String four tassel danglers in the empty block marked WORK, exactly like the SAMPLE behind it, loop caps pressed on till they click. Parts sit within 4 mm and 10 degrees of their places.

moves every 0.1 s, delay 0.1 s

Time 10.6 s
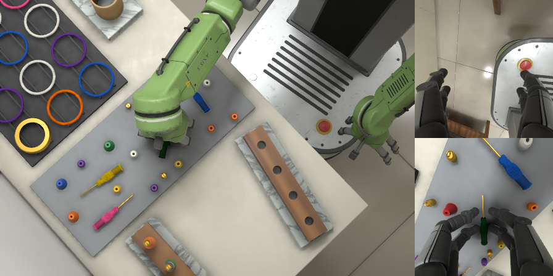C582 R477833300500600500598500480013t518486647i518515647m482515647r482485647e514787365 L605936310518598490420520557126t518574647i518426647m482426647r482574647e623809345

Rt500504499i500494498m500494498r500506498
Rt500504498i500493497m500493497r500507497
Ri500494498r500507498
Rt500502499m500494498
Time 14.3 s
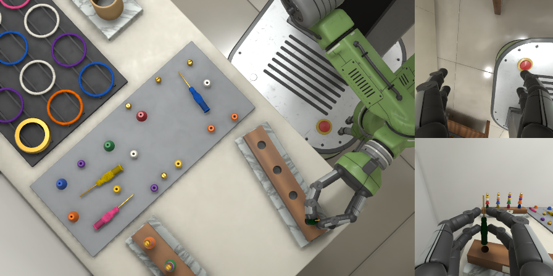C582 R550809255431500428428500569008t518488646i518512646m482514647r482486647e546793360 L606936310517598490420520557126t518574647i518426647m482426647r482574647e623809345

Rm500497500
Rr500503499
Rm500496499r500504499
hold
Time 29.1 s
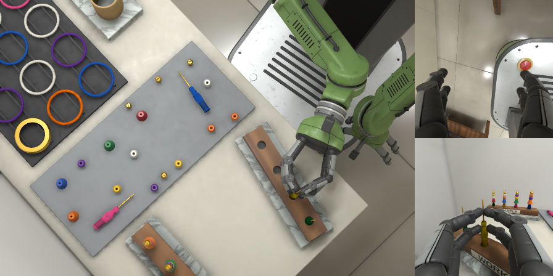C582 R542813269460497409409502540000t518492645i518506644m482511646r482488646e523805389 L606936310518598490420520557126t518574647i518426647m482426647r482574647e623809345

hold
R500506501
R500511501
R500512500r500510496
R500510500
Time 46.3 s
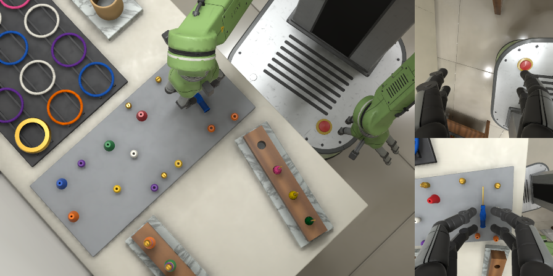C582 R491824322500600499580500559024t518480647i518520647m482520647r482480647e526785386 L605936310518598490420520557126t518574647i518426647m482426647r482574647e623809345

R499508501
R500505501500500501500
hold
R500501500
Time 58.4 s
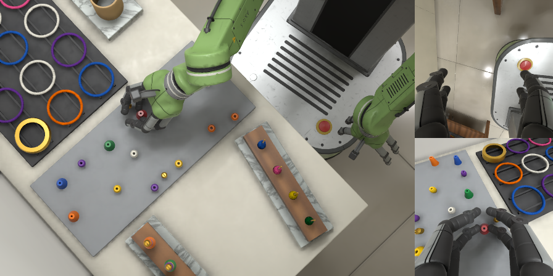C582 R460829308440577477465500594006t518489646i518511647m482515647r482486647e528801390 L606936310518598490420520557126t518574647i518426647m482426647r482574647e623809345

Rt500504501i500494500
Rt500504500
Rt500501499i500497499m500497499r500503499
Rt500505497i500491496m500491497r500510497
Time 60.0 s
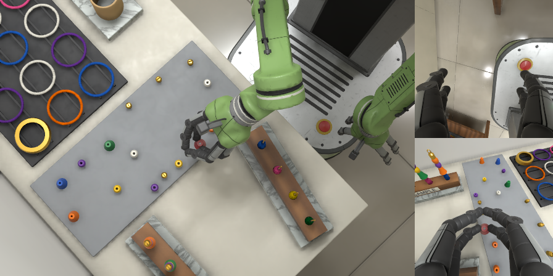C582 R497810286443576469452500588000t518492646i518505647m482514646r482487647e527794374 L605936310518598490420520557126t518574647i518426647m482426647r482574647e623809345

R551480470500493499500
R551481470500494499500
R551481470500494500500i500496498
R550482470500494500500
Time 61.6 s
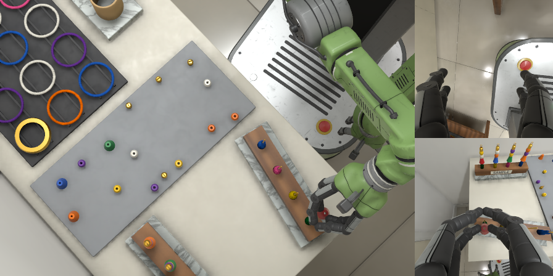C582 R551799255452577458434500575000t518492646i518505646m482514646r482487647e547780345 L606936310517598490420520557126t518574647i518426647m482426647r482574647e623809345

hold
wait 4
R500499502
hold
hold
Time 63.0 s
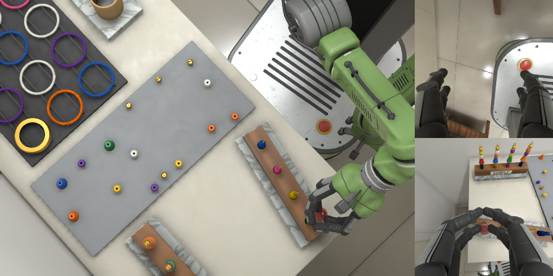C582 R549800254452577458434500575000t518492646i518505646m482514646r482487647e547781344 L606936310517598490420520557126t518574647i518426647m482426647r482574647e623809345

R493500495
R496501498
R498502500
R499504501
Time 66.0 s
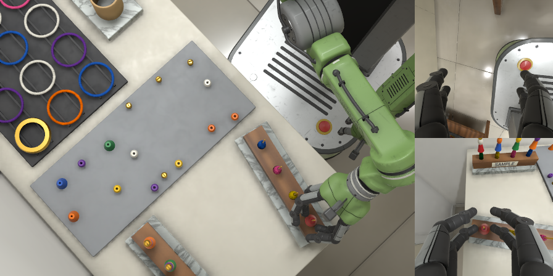C582 R547812252452577458434501575023t518481647i518519647m482519646r482481647e545786345 L606936310517598490420520557126t518574647i518426647m482426647r482574647e623809345

R496472502
R492474502
R475483505
R456493508501502500500
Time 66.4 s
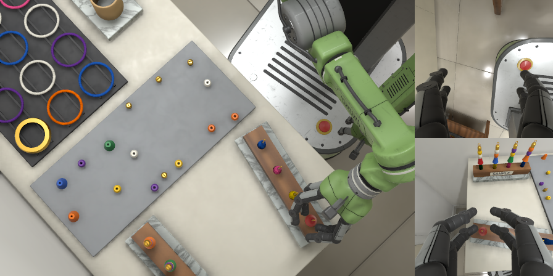C582 R542802253452577457434501575023t518481647i518519647m482519646r482481647e543783345 L606936310517598490420520557126t518574647i518426647m482426647r482574647e623809345

R443501510
R439504510500503500500
R437506511
R436507511500503501500
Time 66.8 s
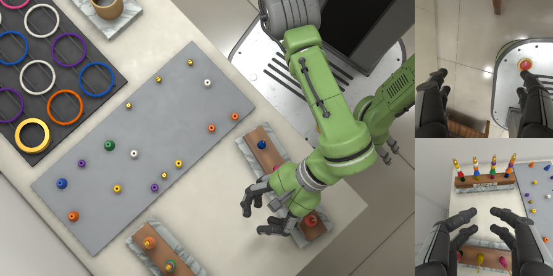C582 R516803257451577459437501577023t518481647i518519647m482519646r482481647e533787351 L605936310517598490420520557126t518574647i518426647m482426647r482574647e623809345

R436508511500503501500
R437508511500503501500
R437507512
R436507511499502500500
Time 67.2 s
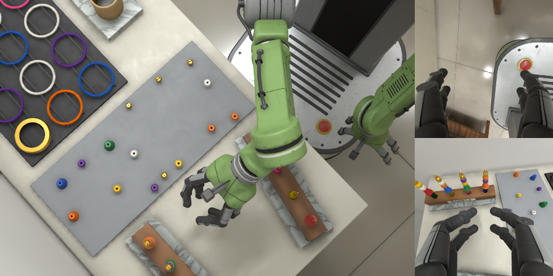C582 R488807261449577461439500580023t518481647i518519647m482519646r482481647e524791355 L606936310517598490420520557126t518574647i518426647m482426647r482574647e623809345

R436507511499503500500
R436507511500503501500
R437507511500503501500
R438507511
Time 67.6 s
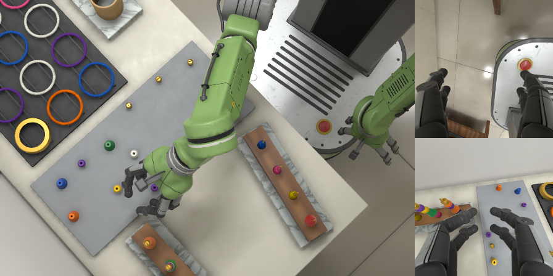C582 R460810265448577463443500582023t518481647i518519647m482519646r482481647e516792356 L605936310518598490420520557126t518574647i518426647m482426647r482574647e623809345

R438507511500502501500
R439508511500503501500
R442509510
R447509509499502500500
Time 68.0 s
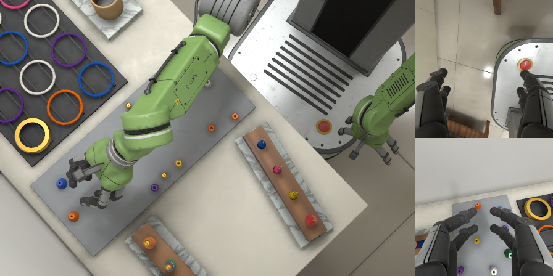C582 R433814270447577465445500584023t518481647i518519647m482519646r482481647e506791353 L605936310518598490420520557126t518574647i518426647m482426647r482574647e623809345

R458512507
R471514505500501501500
R486513503
R497511501
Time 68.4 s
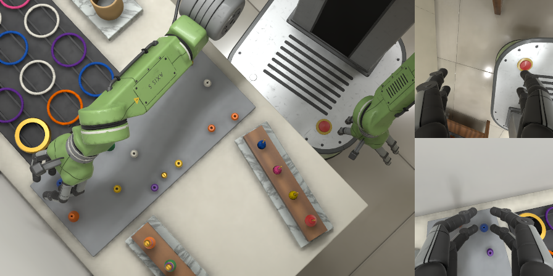C582 R419820272446577466447500585023t518481647i518519647m482519646r482481647e500790352 L605936310518598490420520557126t518574647i518426647m482426647r482574647e623809345

R501508500
R501505500
hold
hold
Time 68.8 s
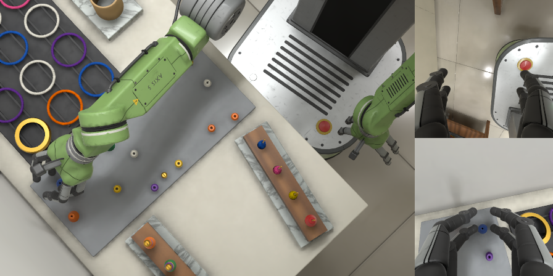C582 R419823272446577466447500585023t518481647i518519647m482519646r482481647e500791353 L605936310518598490420520557126t518574647i518426647m482426647r482574647e623809345

R501499500
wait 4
R501499500
hold
hold
R502508500
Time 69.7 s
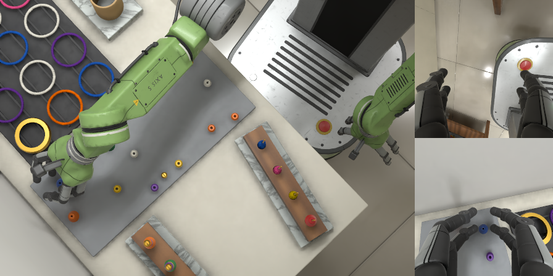C582 R420823272446577466447500585023t518481647i518519647m482519646r482481647e500791353 L605936310518598490420520557126t518574647i518426647m482426647r482574647e623809345

R502516499
R502516499
R501510500
hold
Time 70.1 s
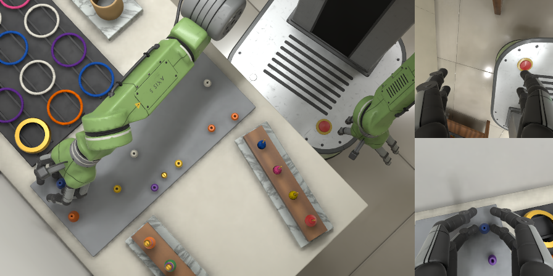C582 R420829271446577466447500585023t518481647i518519647m482519646r482481647e501793353 L605936310518598490420520557126t518574647i518426647m482426647r482574647e623809345

R501501501
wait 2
Rt500505500i500495500m500495500r500505500
hold
Rt500505500i500495500r500505500
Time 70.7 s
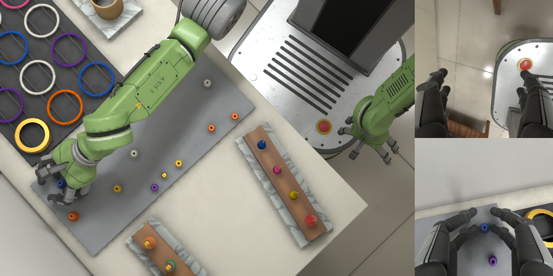C582 R420829271446577466447500585018t518483647i518517647m482517646r482482647e501793353 L605936310518598490420520557126t518574647i518426647m482426647r482574647e623809345

Rt500505500i500495500m500495500r500505500
Rt500505500i500495500m500495500r500505500
Rt500505500i500495500m500498500r500502500
Rt500505500i500495500m500501500r500500499
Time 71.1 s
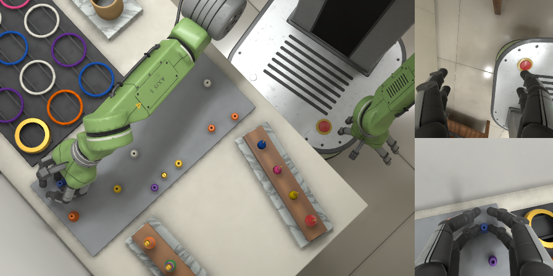C582 R420829271446577466447500585006t518489647i518511647m482514647r482486647e501793353 L605936310518598490420520557126t518574647i518426647m482426647r482574647e623809345

Rt500505500i500495500r500500499
Rt500505500i500495500
Rt500502499i500496498m500493498r500506498
R501496501t500504497i500493496m500489496r500510497
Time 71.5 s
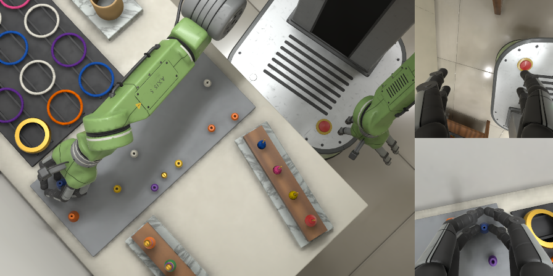C582 R420829271446577466447500585000t518494647i518508647m482515647r482486647e501793353 L605936310518598490420520557126t518574647i518426647m482426647r482574647e623809345

R502489500t500501498i500496497m500493498r500507498
R513484500
R530481500500499500500
R545481500500498500500
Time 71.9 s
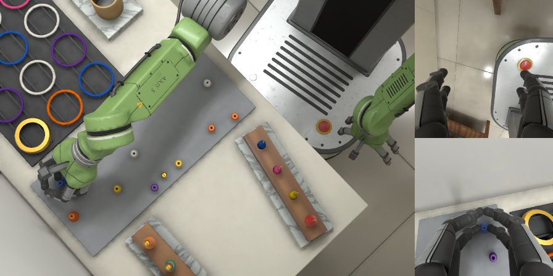C582 R424825271446577466447500585000t518493646i518507646m482513647r482487646e504793354 L605936310518598490420520557126t518574647i518426647m482426647r482574647e623809345

R555482499500498500500
R560484499500498500500
R561485499500498500500
R561485498500498499500
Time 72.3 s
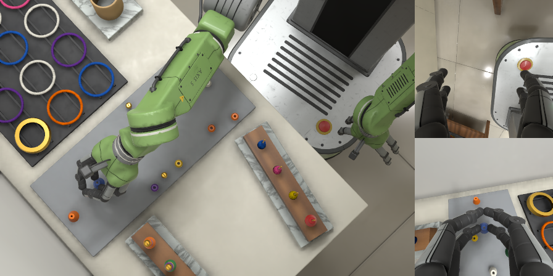C582 R448817271447576464444500583000t518493646i518507646m482513647r482487646e514795360 L606936310518598490420520557126t518574647i518426647m482426647r482574647e623809345

R562485498500498499500
R562486499501498500500
R563486499501497500500
R563486499500497499500
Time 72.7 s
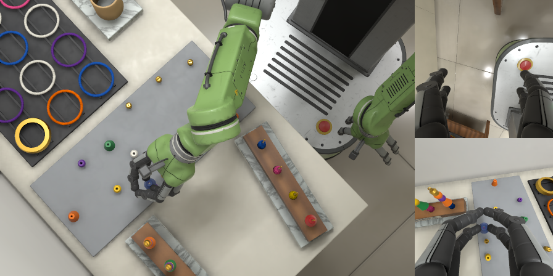C582 R474811270447576462441500581000t518493646i518507646m482513647r482487646e522794363 L605936310518598490420520557126t518574647i518426647m482426647r482574647e623809345

R562486499500498499500
R562486499500498499500
R562486498500497499500
R562486499
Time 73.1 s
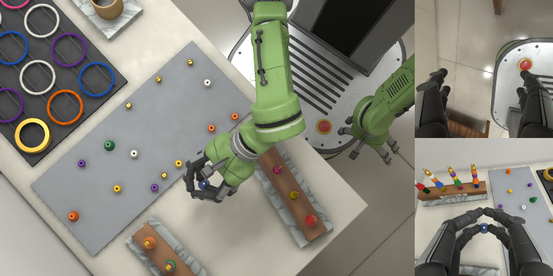C582 R501805269449576460438500579000t518493646i518506646m482513647r482487646e528791363 L606936310518598490420520557126t518574647i518426647m482426647r482574647e623809345

R562486499501498500500
R559488499501497500500
R554490499
R546493499500498499500
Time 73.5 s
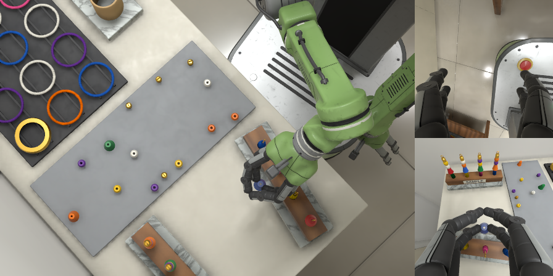C582 R527799269450576459436500577000t518493646i518506646m482513647r482487646e536787358 L606936310518598490420520557126t518574647i518426647m482426647r482574647e623809345

R536496499
R525499500
R515501501500499500500
R508503501
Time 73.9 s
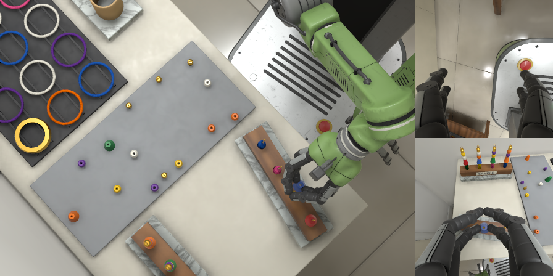C582 R541798268451577458435500576000t518493646i518506646m482513647r482487646e541784356 L606936310517598490420520557126t518574647i518426647m482426647r482574647e623809345

R504503501
R501502500
hold
R499500501
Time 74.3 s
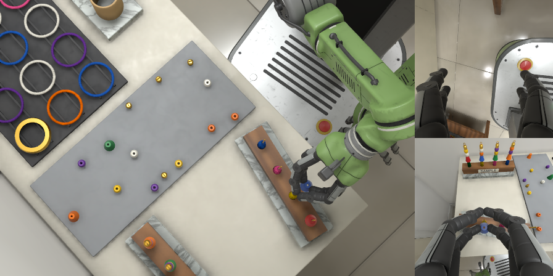C582 R543799268452577458434500575000t518493646i518506646m482513647r482487646e541785356 L606936310517598490420520557126t518574647i518426647m482426647r482574647e623809345

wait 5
R499500501
hold
R499500501
hold
hold
R495499497
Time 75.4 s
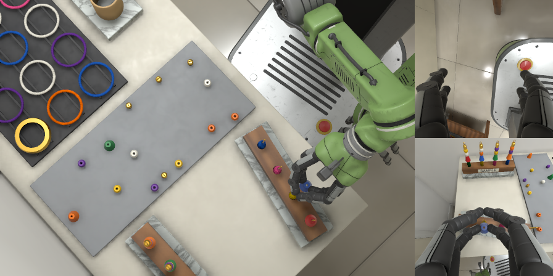C582 R543800268452577458434500575000t518493646i518506646m482513647r482487646e541785356 L606936310517598490420520557126t518574647i518426647m482426647r482574647e623809345

R491499494
R491499494
R493500495
R495501497
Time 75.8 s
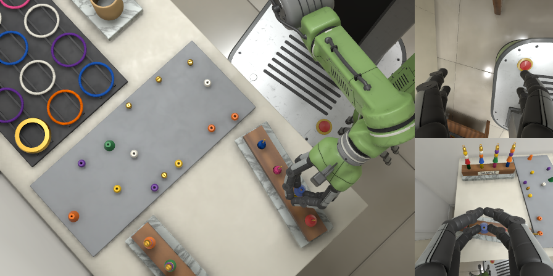C582 R539800266452577458434500575000t518493646i518506646m482513647r482487646e540785355 L606936310517598490420520557126t518574647i518426647m482426647r482574647e623809345

R498502499
R499504501
R500506501
R500511501
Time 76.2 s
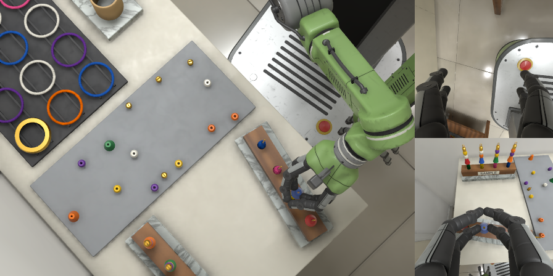C582 R539802265452577458434500575000t518493646i518506646m482513647r482487646e540786355 L606936310517598490420520557126t518574647i518426647m482426647r482574647e623809345

R500515501
R499520501
R500523501
R500520501
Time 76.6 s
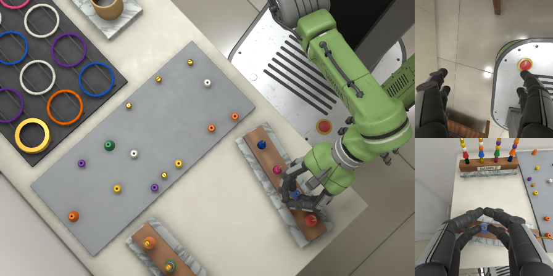C582 R539810265452577458434500575000t518493646i518506646m482513647r482487646e539790357 L606936310517598490420520557126t518574647i518426647m482426647r482574647e623809345

R500513501
R499506501
hold
hold
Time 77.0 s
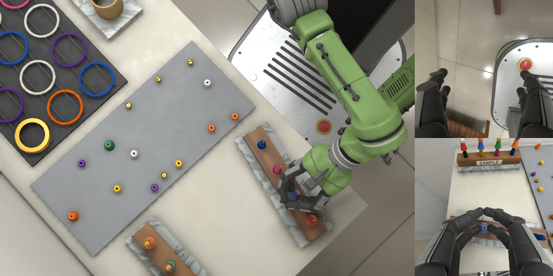C582 R539814265452577458434500575000t518493646i518506646m482513647r482487646e539791358 L606936310517598490420520557126t518574647i518426647m482426647r482574647e623809345

hold
Rt500501499i500499499m500495498r500504498
Rt500495500i500504500m500499499r500500499
Rt500490501i500510501m500504500r500495500
Rt500488501i500512501m500506500r500494500
Rm500506500r500494501
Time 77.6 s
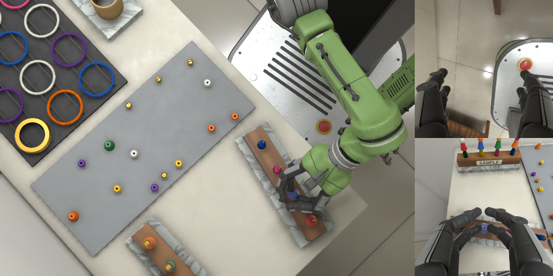C582 R539814265452577458434500575014t518485647i518514646m482516647r482484646e539791358 L606936310517598490420520557126t518574647i518426647m482426647r482574647e623809345

Rt500496500r500497500
Rm500501500r500499500
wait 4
R500499501
R500492501
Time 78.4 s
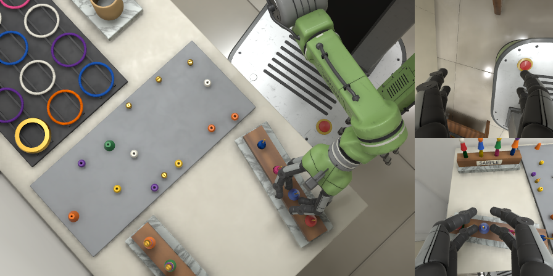C582 R539814265452577458434500575023t518481647i518519647m482519647r482481646e539791358 L606936310517598490420520557126t518574647i518426647m482426647r482574647e623809345

R500481501
R497472502
R493467503
R480472506500501500500
